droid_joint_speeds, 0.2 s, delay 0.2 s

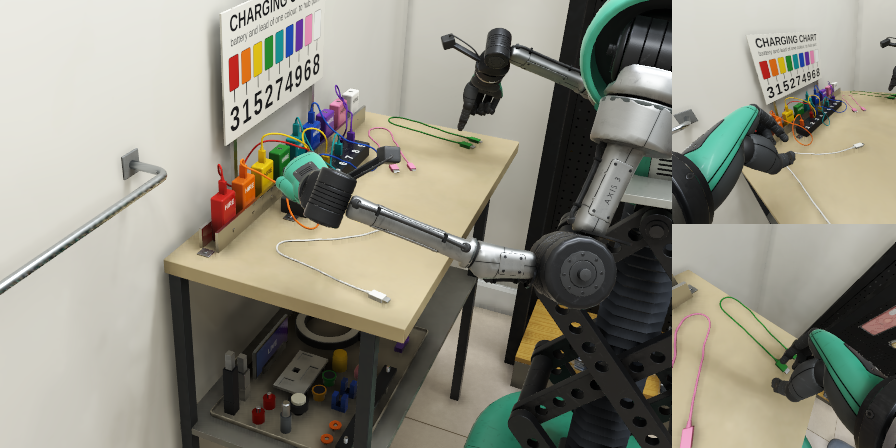R joints -1 31 -9 124 -1 -107 104, 398 -319 70, 22 15 -96, 11 -99 -13, 14, tips 15 26 124, 15 67 126, 7 44 74, -10 40 66, -21 39 60. L joints 7 29 22 96 90 -82 -36, 456 304 163, 7 -62 -78, -79 45 -42, 8, tips 15 -31 125, 15 -64 125, 6 -44 74, -10 -40 66, -21 -39 60. Torso joints 309. Base. Camera 13 1311 744, 33 -80 -50, -91 -40 4

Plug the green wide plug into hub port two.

[-0.13, -0.14, -0.16, -0.10, -0.62, 0.10, 0.62, 0.85, 0.000, 0.000, 0.000, 0.000, 0.000, 0.000, 0.000, 0.000, 0.000, 0.000, 0.000, 0.000, 0.000, 0.000, 0.000, 0.01, 0.00, -0.01, -0.01, 0.00, 0.00, 0.00, 0.92, 0.000, 0.000, 0.000, 0.000, 0.000, 0.000, 0.000, 0.000, 0.000, 0.000, 0.000, 0.000, 0.000, 0.000, 0.000, 0.000, 0.000, 0.000, 0.00]
